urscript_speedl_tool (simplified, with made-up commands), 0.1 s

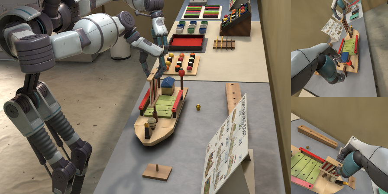R -8 699 1618, -1 100 1, 96 1 -27, 16, tips 22 38 153, 33 74 155, 9 74 154. L 31 753 2039, -1 100 -2, -34 2 94, 46, tips 21 -25 153, 33 -91 155, 9 -92 155. Base. Camera 1000, -3 45 89, 100 6 0

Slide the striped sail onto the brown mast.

right: speedl(in_tool([0.004, 0.003, 0.019, 0.00, 0.00, 0.04]), a=5)
right: rq_move(253)
right: set_thumb([0.000, 0.000, 0.000])
right: set_index([0.000, 0.000, 0.000])
right: set_middle([0.000, 0.000, 0.000])
left: speedl(in_tool([0.000, 0.000, 0.000, 0.00, 0.00, 0.00]), a=5)
left: rq_move(156)
left: set_thumb([0.000, 0.000, 0.000])
left: set_index([0.000, 0.000, 0.000])
left: set_middle([0.000, 0.000, 0.000])
set_base([0.000, 0.000, 0.00])
